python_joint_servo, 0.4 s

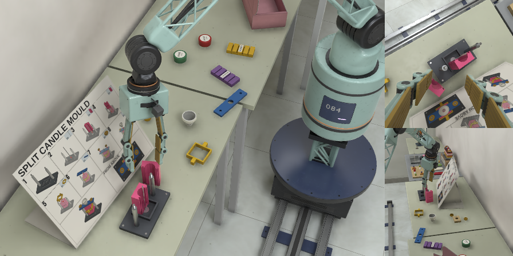R joints 38 39 88 20 44 -100, 799 -492 163, 29 8 -95, 73 -67 17, 77. Torso joints 25. Base. Camera 1635 -8 1419, -61 -24 -76, -37 93 0
arm.servo_j([0.660, 0.681, 1.529, 0.356, 0.775, -1.746])
arm.gripper.move(0.077)
torso.move(0.025)
base.move(0.000, 0.000, 0.000)

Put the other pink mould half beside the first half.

arm.servo_j([0.724, 0.648, 1.650, 0.580, 0.693, -1.732])
